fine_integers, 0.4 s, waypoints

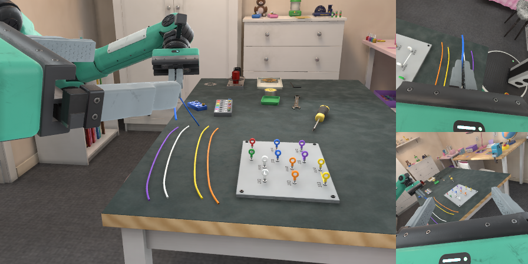R 525 -40 1064, 41 90 -13, 88 -43 -21, 110. L 381 448 921, 26 -78 -57, -95 -31 0, 3. Camera 691 -323 1121, -30 89 -34, 95 31 -2
52451,-3955,106369,-16894,-8494,-12930,11000,38103,44779,92126,19336,-14009,10159,293

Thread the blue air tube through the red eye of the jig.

52455,-3955,106353,-16881,-8492,-12943,11000,37322,48194,96436,19532,-13945,10288,459
